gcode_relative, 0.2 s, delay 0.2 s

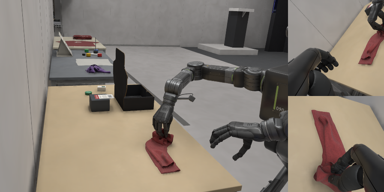R 466 -343 51, -10 -5 -99, 88 45 -11, 1, tips 16 35 125, 23 50 126, 4 52 126, -12 47 122, -28 49 109. L 528 52 187, 20 -34 -92, -47 79 -40, 60, tips 15 -9 124, 21 -85 126, 4 -84 125, -12 -85 121, -27 -86 110. Base. Camera 1162 541 594, -51 -80 -31, -85 52 5

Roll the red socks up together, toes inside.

T1 G91 G1 X16.9 Y11.0 Z-5.4 A-5.3 B9.7 C2.0 S0.0
T2 G91 G1 X-0.5 Y0.4 Z-0.1 A0.0 B0.0 C0.0 S60.0
